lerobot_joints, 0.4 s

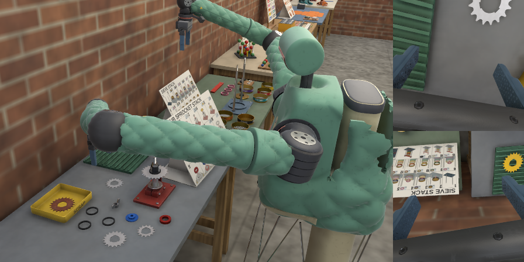R joints 143 78 -116 104 -73 112 -153, 609 -591 1260, 0 0 -100, 0 100 0, 110. L joints 102 21 -111 90 102 -73 57, 822 -21 912, -1 0 -100, 14 99 0, 101. Torso joints 618. Base. Camera 188 1299 1738, 16 -88 -44, -98 -20 4
{"right_j1.pos": 142.6, "right_j2.pos": 77.6, "right_j3.pos": -115.8, "right_j4.pos": 103.9, "right_j5.pos": -73.4, "right_j6.pos": 112.1, "right_j7.pos": -152.9, "right_grip.pos": 100, "left_j1.pos": 102.1, "left_j2.pos": 21.0, "left_j3.pos": -111.3, "left_j4.pos": 90.1, "left_j5.pos": 101.6, "left_j6.pos": -73.3, "left_j7.pos": 57.1, "left_grip.pos": 92, "t1.pos": 618.0, "forward.pos": 0.0, "left.pos": 0.0, "turn_left.pos": 0.0}

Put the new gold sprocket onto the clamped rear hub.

{"right_j1.pos": 142.6, "right_j2.pos": 77.6, "right_j3.pos": -115.8, "right_j4.pos": 104.0, "right_j5.pos": -73.3, "right_j6.pos": 112.1, "right_j7.pos": -152.8, "right_grip.pos": 100, "left_j1.pos": 101.8, "left_j2.pos": 12.8, "left_j3.pos": -109.8, "left_j4.pos": 87.8, "left_j5.pos": 102.6, "left_j6.pos": -73.3, "left_j7.pos": 63.1, "left_grip.pos": 92, "t1.pos": 618.2, "forward.pos": 0.0, "left.pos": 0.0, "turn_left.pos": 0.0}
